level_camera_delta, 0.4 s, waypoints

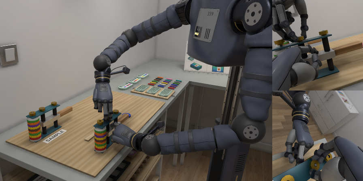R -101 431 849, 0 100 0, 18 0 -98, 18, tips 15 30 124, 24 62 125, 6 63 125, -10 42 56, -22 42 51. L -45 531 850, -23 73 64, 77 54 -33, 0, tips 33 -78 94, 29 -110 121, 6 -40 64, -10 -37 59, -22 -38 54. Camera 1423, 1 35 94, 100 -4 0

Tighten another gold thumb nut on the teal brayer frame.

R499498499500485500505t500497500i500503500m500503500r500499500l501499500 L502512499497500496500t500500500i494523505m500500500r500500500l501501500
